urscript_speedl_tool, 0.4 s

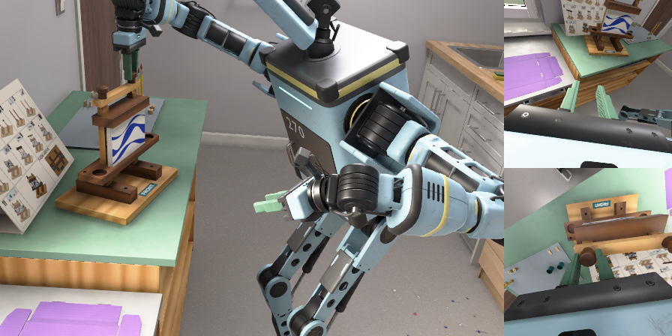R -303 428 1371, 0 100 0, -21 0 -98, 28. L 72 517 871, -72 49 49, 57 0 82, 32. Base. Camera 765, 4 45 89, 100 -8 0

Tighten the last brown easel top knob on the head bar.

speedl(in_tool([0.000, 0.000, 0.000, -0.01, -0.01, 1.96]), a=5) # right
rq_move(254) # right
speedl(in_tool([0.000, 0.000, 0.000, 0.00, 0.00, 0.00]), a=5) # left
rq_move(181) # left
set_base([0.000, 0.000, 0.000])
